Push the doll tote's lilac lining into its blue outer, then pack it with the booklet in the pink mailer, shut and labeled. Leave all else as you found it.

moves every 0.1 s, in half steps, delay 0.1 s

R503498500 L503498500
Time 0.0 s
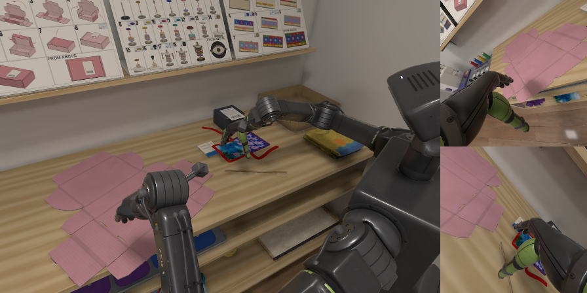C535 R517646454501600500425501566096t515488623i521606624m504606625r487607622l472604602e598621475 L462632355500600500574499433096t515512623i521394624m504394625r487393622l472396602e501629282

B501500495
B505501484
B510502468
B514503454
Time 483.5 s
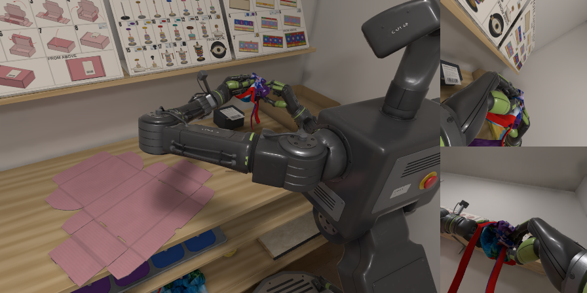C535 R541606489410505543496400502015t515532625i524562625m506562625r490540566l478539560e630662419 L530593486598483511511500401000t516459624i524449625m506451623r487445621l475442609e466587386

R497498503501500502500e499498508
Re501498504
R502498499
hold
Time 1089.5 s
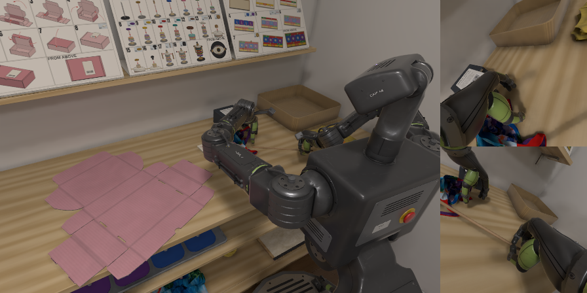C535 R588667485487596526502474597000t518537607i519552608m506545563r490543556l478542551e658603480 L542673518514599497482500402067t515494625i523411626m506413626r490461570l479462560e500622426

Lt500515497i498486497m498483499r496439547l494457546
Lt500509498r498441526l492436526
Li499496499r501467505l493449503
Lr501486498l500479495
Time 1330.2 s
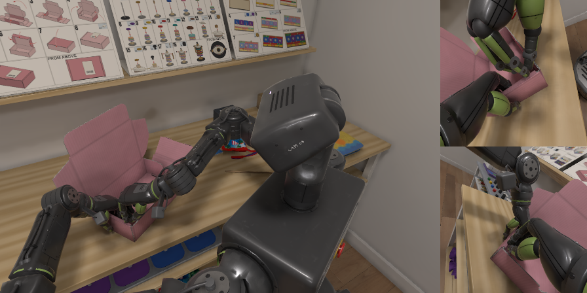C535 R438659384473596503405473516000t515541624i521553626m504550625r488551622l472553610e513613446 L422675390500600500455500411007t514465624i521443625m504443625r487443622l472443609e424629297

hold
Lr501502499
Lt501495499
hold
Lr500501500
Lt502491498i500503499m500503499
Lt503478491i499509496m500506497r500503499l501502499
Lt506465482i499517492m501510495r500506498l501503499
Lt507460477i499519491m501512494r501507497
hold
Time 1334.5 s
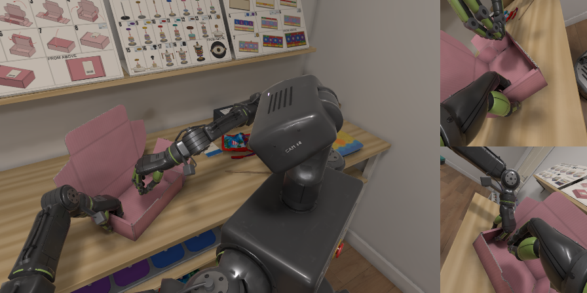C535 R446648401469595495406469485000t515541624i521551626m504550625r488551622l472553610e538607462 L422675390500600500455500411006t515465624i521443625m504444625r487444621l472444610e424629296

hold
hold
R510496512500498500500t501500500i500499500m500502501r499502500l500503500 Lt501484494i500505498m501504497
R522490529500494503500t500489501i500511501m499513501r499513501l497512501 Lt503470487i499513495m501508496r501504499l500502499
R537484553500488506500t500478501i500522501m500524501r500524501l499523501e573490522 Lt505459477i499520491m501512494r501506498
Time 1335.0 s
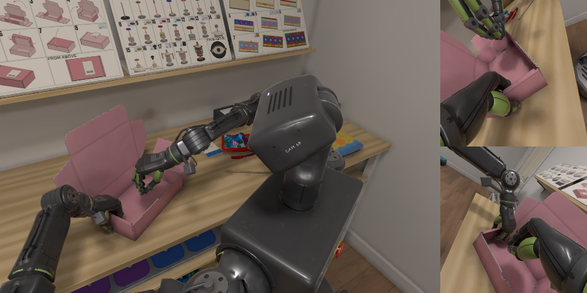C535 R447647403469595495407469484000t515540624i521552626m504551626r487553622l472555610e543607463 L422675390500600500455500411005t515463624i521443625m504444625r487444621l472444610e424629296

R548480572498484507500t500476500i499524500m500526500r500525500l501523500e597486523 Lm500512494l501502499
R553476581498482507500i500518498r501515499l502515499e609482518 Li501521490m500513493l501502499
R554478583498480507500r500506499l502508498 L501498502500502500500i504522489l501501500
R551476582496480508500t500497500i500504499e592514504 L501496502500508500500t504463479i503524489
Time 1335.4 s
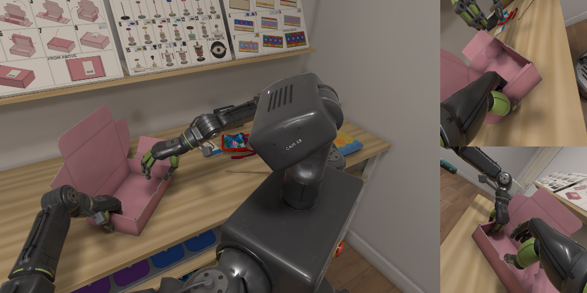C535 R457643419465593489411464473046t515516624i521577625m504579626r487579622l472580610e565604467 L422675390500600500454500411002t516460623i518442625m503445624r488447621l473447608e424629297

R551480585496482508500e578540500 L502496506501514502500
R552488587498480507500 L502498506501514502500
R552494590496478508500 L504496505500512500500t500463478r500501500
R553496591495476509500 L503496500500510500500
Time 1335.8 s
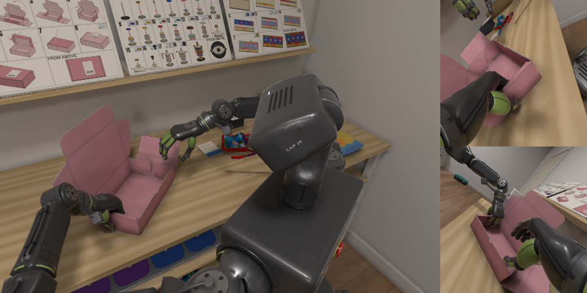C535 R467640435462591483417458463050t515514624i521579625m504580626r487579622l473582609e578610467 L422675391500600501448501415002t518460623i521442625m503446624r488449620l473447609e424629299

R553502591495476509500 L502498499
R551502588495476509500
R547502584495478507500e497512500 Lt499463479
R537502566497482505500e493504501
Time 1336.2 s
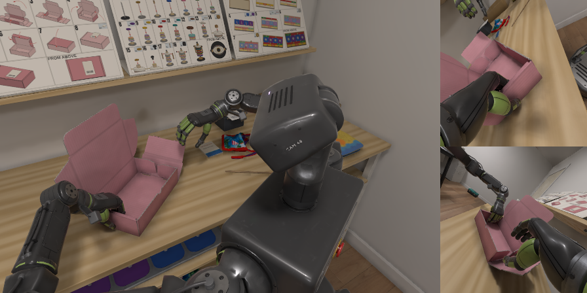C535 R478640455459587472428450452050t515514625i521579625m504580626r487579622l473582609e585617466 L422675391500600501444501417002t518460623i521442625m503446624r488448620l473447609e424629300

R525502545498488504500
R512502521498492501500 Lt498463479m502512494
R504498505
R500498497
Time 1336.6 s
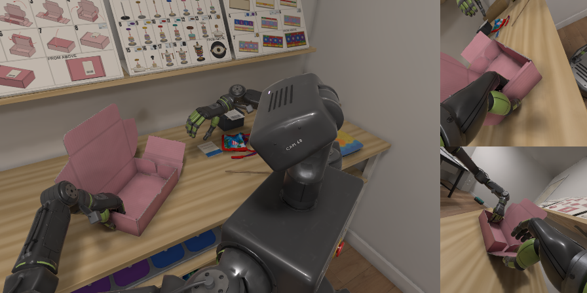C535 R484640466459584466435446447050t515514625i521579625m504580626r487579622l473582609e584618466 L422675391500600501444501417002t518461624i521442625m503446624r488448620l473447609e424629300

hold
Lt497464479m502512493
hold
hold
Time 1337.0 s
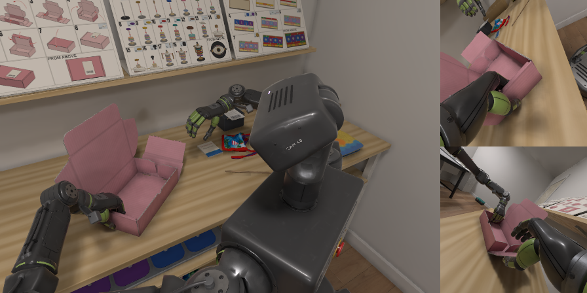C535 R484640466459584465435447446050t515514625i521579625m504580626r487579622l473582609e584618466 L422675391500600501444501417002t518461624i521442625m504445624r488448621l473447609e424629300

R499498496 L500498497
hold
Lt496464479r500501500
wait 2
Lt494466481i499521490m500511493
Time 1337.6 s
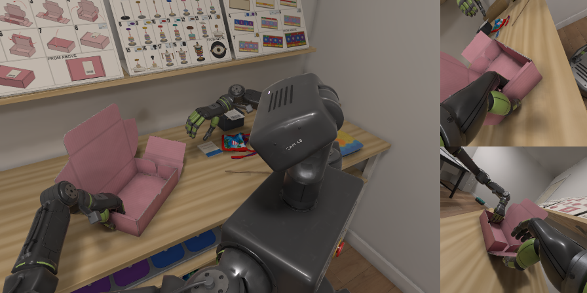C535 R484641466459585466435447446050t515514625i521579625m504580626r487579622l473582609e584618466 L422675391500600501444501417002t518461624i521442625m505445624r488448621l473447609e424629300

Lt491473487i499517493m500509495
Lt492481492i502514495m500508496r500499500
Lt495487495i504511497m500507497r500499501l499499500
Lt495489495i501508497m500505497
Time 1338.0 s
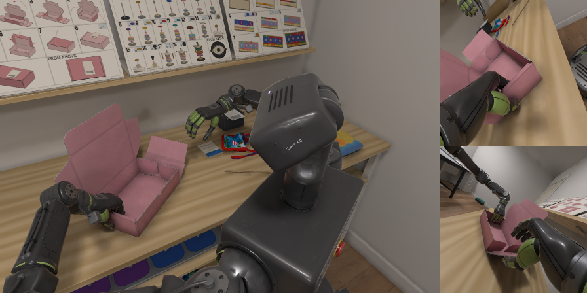C535 R484641466459585466435447446050t515514625i521579625m504580626r487579622l473582609e584618466 L422675391500600501444501417004t515463624i521443625m505444624r488446622l473447609e424629300

Lt496490496i499505498m500504498
Lt497491497m500503499r500502499
Lt498492497i500503499
R499496496 Lt498493498m500502499
R488496486503500497500
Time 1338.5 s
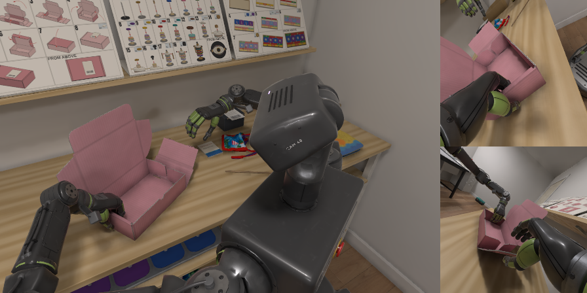C535 R484641466459585466435447446050t515514625i521579625m504580626r487579622l473582609e584618466 L422675391500600501444501417005t514464624i521443625m504444625r487445622l472446609e424629300

R472494473506500495500 Lt499494498
R450494453508500491500
R434494438509502489500 Li499502499l500499500
R427502428511500488500e438484507
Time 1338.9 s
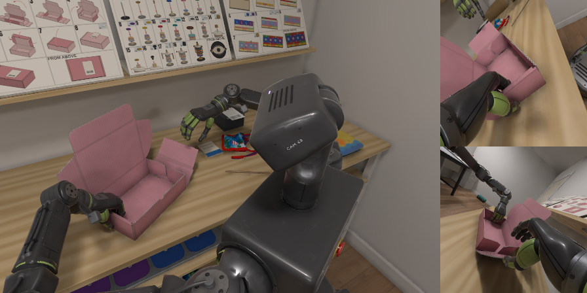C535 R478640461463587469433451444050t515514625i521579625m504580626r487579622l473582609e579618467 L422675391500600501444501417006t514464624i521443625m504444624r487446622l472446609e424629300

R425512427511498488500e429482505
R424526428511494488500e422490500 Lm500502500
R429538431509494489500e421500496
R441544442508494494500e431508493 Lt499494499l500499500
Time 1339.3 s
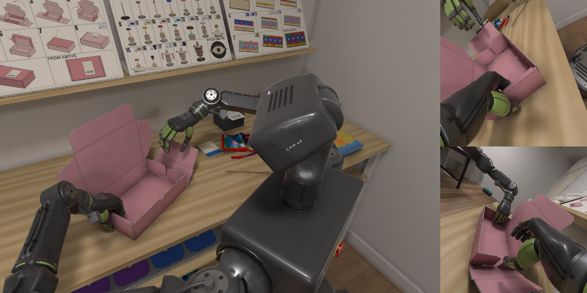C535 R459645444473593476430464439050t515514625i521579625m504580626r487579622l473582609e559615467 L422675391500600501444501417006t514464624i521443625m504444625r487446622l472445609e424629300

R454548455505494496500e445514491 Lm500502499
R476552471503498497500e464514494
R491550484
R507538486
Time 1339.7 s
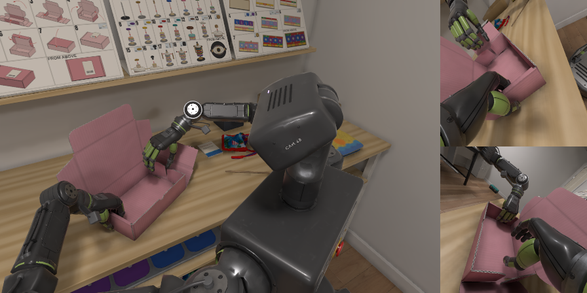C535 R451655436477595478430469435050t515514625i521579625m504580626r487579622l473582609e552617466 L422675391500600501444501417006t514464625i521443625m504444625r487445622l473444609e424629300

R517524483
R527514480
R531502474500502500500
R532498473
